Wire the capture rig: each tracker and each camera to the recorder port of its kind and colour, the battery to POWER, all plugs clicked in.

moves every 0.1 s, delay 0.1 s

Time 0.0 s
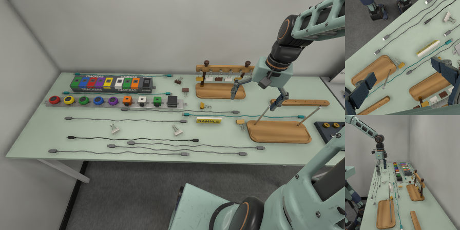C555 R578621346500600500408500539138e558506272

hold
B504502505
B513508518
B524517534
B534525549
B542531560
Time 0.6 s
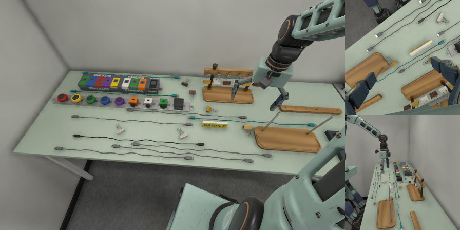C555 R577621346500600500408500539138e557506273

B547534567
B547534567
B543532563
B537527554
B528520540
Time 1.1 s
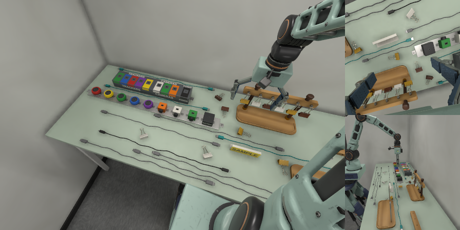C555 R577621346500600500408501539138e559506269

B516511523
hold
hold
hold
hold
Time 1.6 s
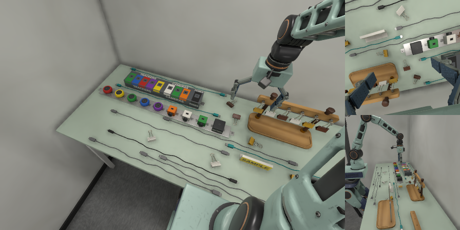C555 R578621346500600500408501539138e558506273

hold
hold
R499500502499498500493
R498500504498496501485
R495501508496492501500
R492502512494488502484
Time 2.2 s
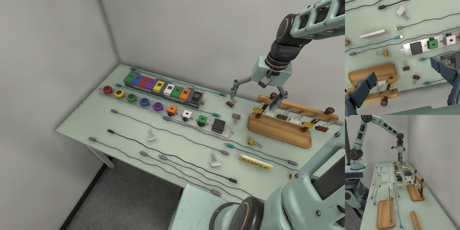C555 R577621346500600499407501537136e558507274

R490503515493485502500
R490504516493484502491
R489504516492484501500
R490506516492484500490
R490507516492484500500
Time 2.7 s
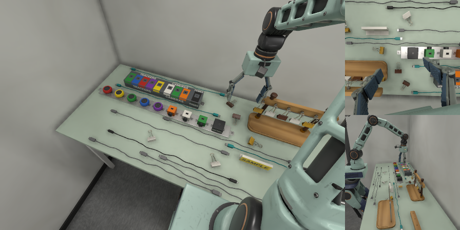C555 R572622354499599485401500511109e562514286

R490508516492484500491
R490510515492483499500
R490511515493483499491
R490511514493484498500
R491512513493484497491
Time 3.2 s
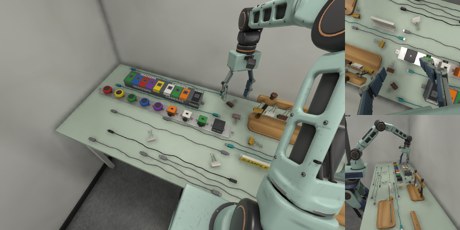C555 R567626362505596472402500482092e562526302

R491514513493484497500
R492515512493484497491
R492516511493483496500
R492517510493483496492
R493517509494484495500
